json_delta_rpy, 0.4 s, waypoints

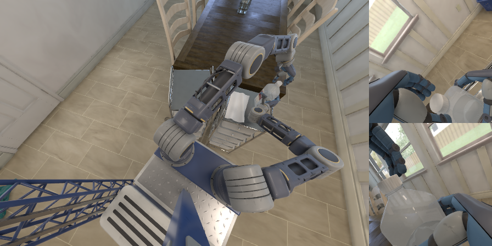R 835 -150 870, 91 37 -19, 37 -93 0, 81, tips 12 -12 103, 17 82 106, 3 85 105, -10 85 102. L 845 -140 972, 0 0 -100, -26 96 0, 46, tips 13 -10 105, 18 -69 105, 3 -68 106, -10 -69 102. Camera 113 33 1521, 34 23 -91, 56 -83 0

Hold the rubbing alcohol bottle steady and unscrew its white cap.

{"right": {"position": {"x": 0.0, "y": 0.1, "z": 0.0}, "grip": 0.99, "thumb": {"thumb_x": 0.0, "thumb_y": 1.0, "thumb_z": 0.0}, "index": {"index_x": 0.0, "index_y": 2.8, "index_z": -0.1}, "middle": {"middle_x": 0.0, "middle_y": -7.9, "middle_z": 0.0}, "ring": {"ring_x": 0.0, "ring_y": -8.1, "ring_z": 0.0}}, "left": {"position": {"x": -0.1, "y": 1.3, "z": -6.8}, "thumb": {"thumb_x": 0.1, "thumb_y": 0.3, "thumb_z": 0.0}, "index": {"index_x": 0.0, "index_y": 0.1, "index_z": 0.2}, "middle": {"middle_x": 0.0, "middle_y": 0.3, "middle_z": -0.2}, "ring": {"ring_x": 0.0, "ring_y": 0.2, "ring_z": 0.0}}}
